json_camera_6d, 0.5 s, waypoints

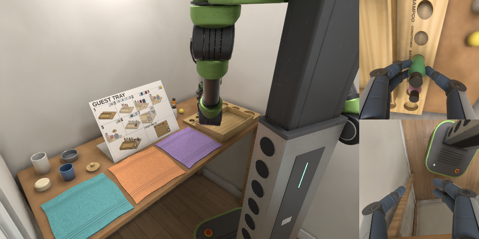R 557 112 1177, 1 87 50, -74 34 -58, 55, tips 0 -37 146, 12 36 147, -12 36 147. L 156 -85 1354, 3 88 47, -72 -31 62, 23, tips 0 18 145, 12 -22 146, -12 -22 146. Base. Camera 677, -2 -87 -50
{"right": {"position": [0.557, 0.112, 1.177], "rotation": [0.673, 0.358, -0.647, -0.739, 0.342, -0.580], "gripper": 0.055, "thumb": [0.000, -0.037, 0.146], "index": [0.012, 0.036, 0.147], "middle": [-0.012, 0.036, 0.147]}, "left": {"position": [0.156, -0.085, 1.354], "rotation": [-0.697, 0.355, -0.623, -0.717, -0.314, 0.623], "gripper": 0.023, "thumb": [0.000, 0.018, 0.145], "index": [0.012, -0.022, 0.146], "middle": [-0.012, -0.022, 0.146]}, "base": [0.000, 0.000, 0.000]}

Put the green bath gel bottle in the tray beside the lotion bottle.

{"right": {"position": [0.557, 0.112, 1.177], "rotation": [0.673, 0.361, -0.646, -0.740, 0.346, -0.577], "gripper": 0.055, "thumb": [0.000, -0.037, 0.146], "index": [0.012, 0.036, 0.146], "middle": [-0.012, 0.036, 0.146]}, "left": {"position": [0.156, -0.075, 1.359], "rotation": [-0.697, 0.355, -0.623, -0.717, -0.314, 0.622], "gripper": 0.010, "thumb": [0.000, 0.008, 0.141], "index": [0.012, -0.014, 0.143], "middle": [-0.012, -0.012, 0.143]}, "base": [0.000, 0.000, 0.000]}
